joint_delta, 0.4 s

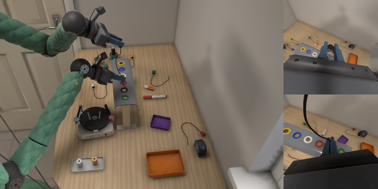R joints 19 -5 -53 104 -22 -70 13, 686 282 248, 81 28 -52, 49 -80 34, 1. L joints 24 35 -23 137 3 -104 49, 684 287 446, 77 27 -57, 33 -95 0, 20. Torso joints 924. Base. Camera 742 -652 1078, 3 71 -71, 100 -3 1

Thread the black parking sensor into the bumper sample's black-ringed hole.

R495510525518611530576499 L522487488494509497488480 B500500500
